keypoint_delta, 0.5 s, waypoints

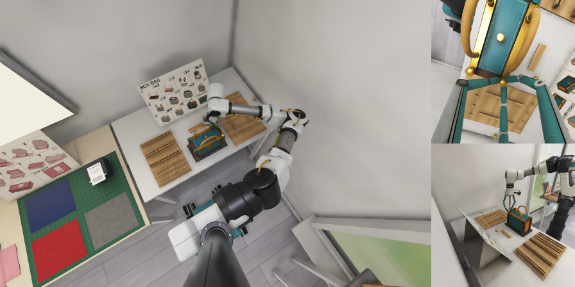R -1 972 496, 0 100 0, -36 0 93, 14, tips 0 -14 199, 13 5 199, -10 8 199. Base. Camera 1118, 0 93 36, 100 0 0

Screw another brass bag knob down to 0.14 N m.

R499499500493501511508501486t500513496i482494493m512486494 B501500500
